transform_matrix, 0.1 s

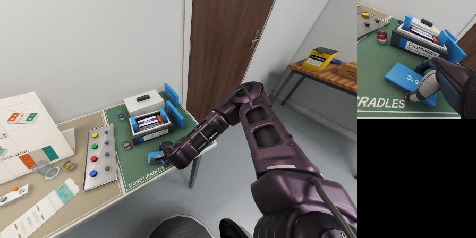R 412 -23 16, 3 29 -96, 99 -10 0, 57, tips 13 5 105, 20 75 106, 5 75 106, -9 34 55, -18 33 50. Base. Camera 128 -23 548, 66 -18 -72, -26 -96 0
matrix: 0.099 0.995 0.026 0.412 0.952 -0.103 0.290 -0.023 0.291 -0.004 -0.957 0.016; gripper: 0.057; thumb: 0.013 0.005 0.105; index: 0.020 0.075 0.106; middle: 0.005 0.075 0.106; ring: -0.009 0.034 0.055; little: -0.018 0.033 0.050
base: 0.000 0.000 0.000

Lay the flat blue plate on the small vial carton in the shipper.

matrix: 0.099 0.995 0.026 0.412 0.952 -0.103 0.289 -0.023 0.290 -0.004 -0.957 0.016; gripper: 0.064; thumb: 0.013 0.001 0.105; index: 0.020 0.077 0.106; middle: 0.005 0.077 0.105
